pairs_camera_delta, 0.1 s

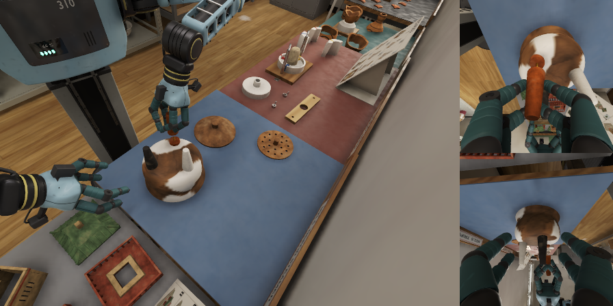R -278 71 508, 44 3 90, -72 -58 38, 74, tips 19 -45 131, 19 45 131, -19 45 131, -19 -45 131. L -172 -70 600, -32 76 56, 75 57 -34, 18, tips 19 15 129, 19 -19 131, -19 -5 125, -19 4 125. Camera 1436, 8 -59 -81

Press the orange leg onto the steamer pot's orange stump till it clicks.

R: position x=+0 y=+0 z=+0 grip=+1 thumb thumb_x=+0 thumb_y=-1 thumb_z=+0 index index_x=+0 index_y=+0 index_z=-1 middle middle_x=+0 middle_y=+0 middle_z=+0 ring ring_x=+0 ring_y=+0 ring_z=+0 | L: position x=+0 y=+9 z=+7 rotation rx=+1.6 ry=-1.5 rz=+1.2 grip=-15 thumb thumb_x=+0 thumb_y=-35 thumb_z=-22 index index_x=+0 index_y=+52 index_z=-49 middle middle_x=+0 middle_y=+35 middle_z=-34 ring ring_x=+0 ring_y=-35 ring_z=-34
